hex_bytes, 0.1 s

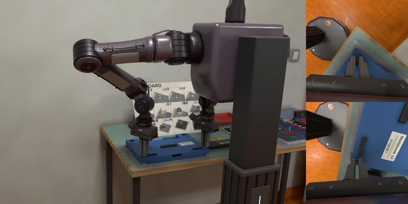R 252 519 1325, 0 100 0, -65 0 76, 7. L -27 520 1215, 0 100 0, -80 0 59, 7. Base. Camera 570, 1 24 97, 100 -2 0

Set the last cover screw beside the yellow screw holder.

77882A7BB8017FF819FF97937FF7BB7F680581CFF8801801803
